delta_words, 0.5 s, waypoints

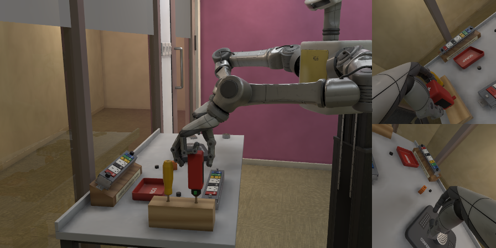R 68 393 1630, -4 99 13, -94 0 -35, 8, tips 17 33 122, 19 68 124, 7 47 80, -11 43 71. L 22 327 1020, 0 100 0, 99 0 -17, 63, tips 12 -11 134, 26 -90 135, 7 -90 136, -11 -44 71. Base. Camera 1325, 0 21 98, 100 2 0

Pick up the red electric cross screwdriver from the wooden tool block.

R right 0 close 1t500500500i500500500m500500500r500500500 L down 4 tipaway 0 close 16t501491500i500508500m500509500r500500499 B500500500
